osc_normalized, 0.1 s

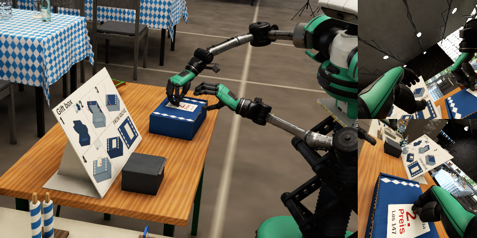R 637 -190 90, 14 10 -99, 85 50 17, 0, tips 14 50 121, 22 47 124, 4 50 124, -12 50 122, -28 53 110. L 585 1 185, 79 -43 -45, -41 19 -89, 50, tips 15 -15 125, 21 -79 126, 4 -80 125, -12 -80 122, -28 -81 110. Base. Camera 968 1565 811, -18 -90 -40, -98 16 8

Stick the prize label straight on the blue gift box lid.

[-0.018, -0.045, -0.001, 0.000, 0.000, 0.000, 1.00, -0.004, -0.012, 0.000, 0.003, 0.008, 0.002, 0.000, 0.000, 0.000, 0.000, 0.000, 0.000, 0.000, 0.000, 0.000, 0.000, 0.000, 0.000, 0.000, 0.000, 0.000, -0.03, 0.000, 0.000, 0.000, 0.000, 0.000, 0.000, 0.000, 0.000, 0.000, 0.000, 0.000, 0.000, 0.000, 0.000, 0.000, 0.000, 0.000, 0.000]
